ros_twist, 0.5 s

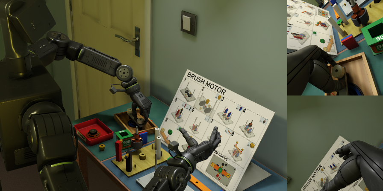R 505 -220 250, 42 89 16, 90 -43 1, 81, tips 13 -10 103, 18 89 104, 3 90 105, -11 90 102, -24 88 86. L 523 215 54, -1 3 -100, -41 91 3, 21, tips 13 -17 104, 13 -63 105, 6 -37 57, -9 -34 50, -18 -34 45. Base. Camera -98 -1059 884, 40 80 -45, 90 -45 0

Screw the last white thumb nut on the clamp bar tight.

right_twist: {linear: {x: 0.000, y: 0.000, z: 0.000}, angular: {x: 0.00, y: 0.00, z: 0.00}}
right_gripper: {position: 0.081}
right_thumb: {thumb_x: 0.000, thumb_y: 0.000, thumb_z: 0.000}
right_index: {index_x: 0.000, index_y: 0.000, index_z: 0.000}
right_middle: {middle_x: 0.000, middle_y: 0.000, middle_z: 0.000}
right_ring: {ring_x: 0.000, ring_y: 0.000, ring_z: 0.000}
right_little: {little_x: 0.000, little_y: 0.000, little_z: 0.000}
left_twist: {linear: {x: -0.003, y: -0.001, z: 0.000}, angular: {x: -0.01, y: 0.00, z: 1.60}}
left_gripper: {position: 0.021}
left_thumb: {thumb_x: 0.000, thumb_y: 0.000, thumb_z: 0.000}
left_index: {index_x: 0.000, index_y: 0.002, index_z: 0.000}
left_middle: {middle_x: -0.001, middle_y: 0.000, middle_z: 0.006}
left_ring: {ring_x: 0.000, ring_y: 0.001, ring_z: 0.007}
left_little: {little_x: 0.002, little_y: 0.005, little_z: 0.007}
cmd_vel: {linear: {x: 0.000, y: 0.000}, angular: {z: 0.000}}
